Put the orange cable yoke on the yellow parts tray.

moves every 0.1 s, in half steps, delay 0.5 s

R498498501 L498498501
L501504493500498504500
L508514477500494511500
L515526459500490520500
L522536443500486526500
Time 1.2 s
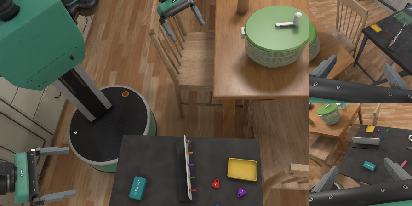C558 R409652294574562527533500406110e304685290 L490670417540558429416493446110e440608540

L523540432500484530500
L518540425501482532500
L512536421501482532500
L506532417501482532500
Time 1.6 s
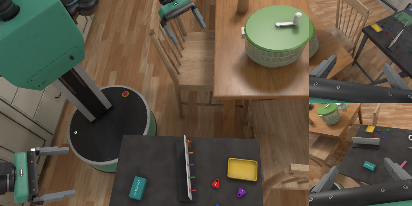C558 R409652294574562527533500406110e304685290 L491672414539560430418488444110e444610538

L501528415501480532500
L493522412502480532489e566630394
L487518408502482530500e553616384
L482514406502482530470e543598380
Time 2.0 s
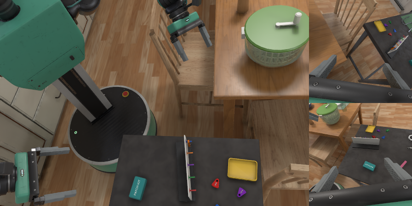C558 R409652294574562527534500406110e304685290 L496680399532569435430471435110e465626528

L477514408502480530500
L469508407502480530480
L465506406502480530500
R496498502 L461508406502478530482
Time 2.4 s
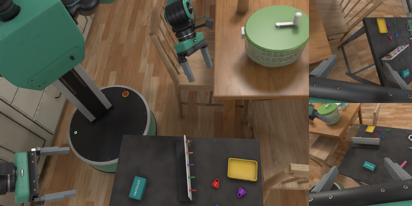C558 R409652294574562527533500406110e304685290 L497686381523576440449457426100e481654510

L460512410502478530500
L460518415501480528497
L470524433500484522500
L481526454500488515500
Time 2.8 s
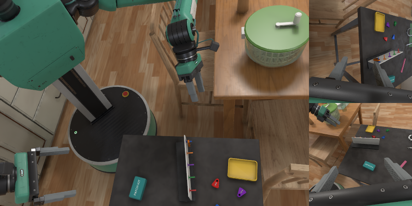C558 R409652294574562527533500406110e304685290 L492689361513581443471448420060e488671484

L491520478499492509500
L497508493
hold
L499498503500500500500
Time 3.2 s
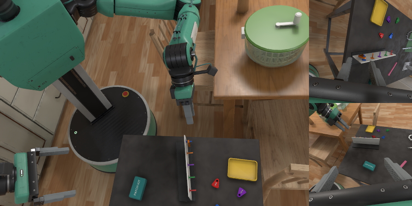C558 R409652294574562527533500406110e304685290 L484693342504584445494446416040e489680461

L499498503
L498510494
L496528486498500501500
L493542479
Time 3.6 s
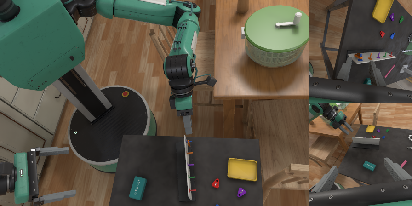C558 R409652294574562527534500406110e304685290 L483696337502584446502446416040e487683454

L493544479
L493538479497500499500
L497534482
L497528484
L498524486
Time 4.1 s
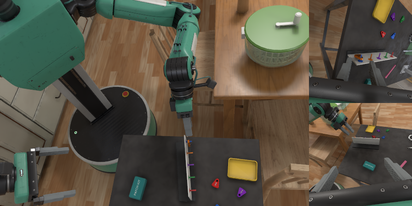C558 R409652294574562527534500406110e304685290 L483699336501584445502445416040e487685453

L498516490
L498506496
hold
hold
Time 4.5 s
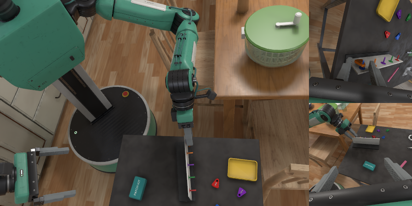C558 R409652294574562527534500406110e304685290 L482707331501583445502445417040e485689451

hold
hold
L499496503
L499494503
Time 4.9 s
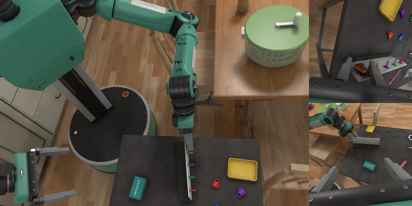C558 R409652294574562527534500406110e304685290 L482712329501583444502444417040e484690449

hold
hold
L498498501500500500474
hold
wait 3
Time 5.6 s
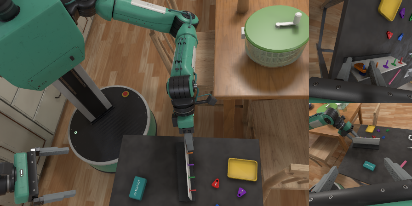C558 R409652294574562527534500406110e304685290 L482711329501583444502444417040e484690450

L505498502
L519498503
L529498503501500497500
L536498502500502496500
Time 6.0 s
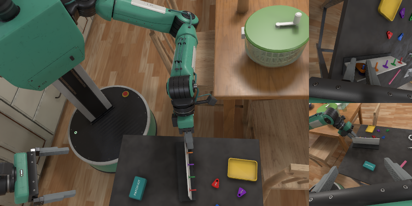C558 R409652294574562527534500406110e304685290 L482711329501583445502445417022e484690449

L537498500502508488500
L538496497502514480500
L538492488503518471500
L542490480504520468500
L539488475504522468500
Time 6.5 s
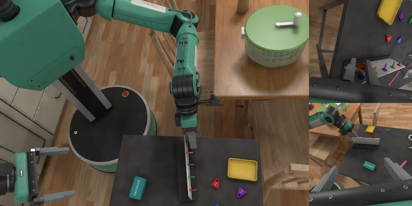C558 R409652294574562527534500406110e304685290 L485711329502583445502445417022e484690450

L536488476504522468500
L532490478504520468500
L530492479503520466500
L532494478503522466500
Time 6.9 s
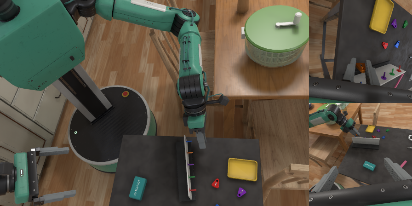C558 R409652294574562527534500406110e304685290 L494711328508584446487447416022e485687448

L532496478504522468500
L534498477504522468500
L535500475502520469500
L538502471502520469500
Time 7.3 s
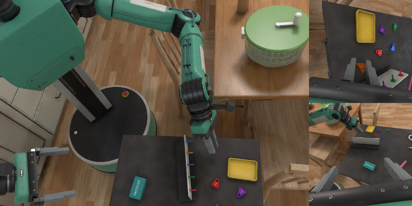C558 R409652294574562527534500406110e304685290 L502709322519582447462456419022e486683443

L541504470504522468500
L541504470504522468500
L540506470503520471500
L533504475503516475500
